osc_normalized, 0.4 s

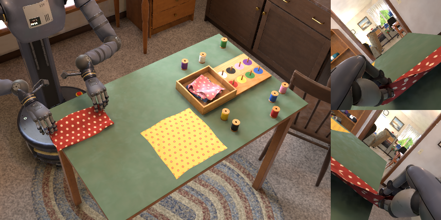R 619 -207 55, 49 7 -87, 86 11 49, 0, tips 15 41 125, 25 49 125, 5 50 127, -12 47 122, -28 49 110. L 621 8 55, 49 -7 -87, -86 13 -50, 0, tips 15 -42 125, 23 -51 126, 3 -49 126, -12 -47 122, -28 -49 110. Base. Camera 1648 -442 1310, -51 42 -75, 59 80 4

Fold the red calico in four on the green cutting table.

[-0.161, 0.000, -0.105, -0.006, 0.012, 0.000, 1.00, 0.000, 0.000, 0.000, 0.000, 0.000, 0.000, 0.000, 0.000, 0.000, 0.000, 0.000, 0.000, 0.000, 0.000, 0.000, -0.163, -0.004, -0.102, 0.003, 0.012, 0.000, 1.00, 0.000, 0.000, 0.000, 0.000, 0.000, 0.000, 0.000, 0.000, 0.000, 0.000, 0.000, 0.000, 0.000, 0.000, 0.000, 0.000, 0.000, 0.000]
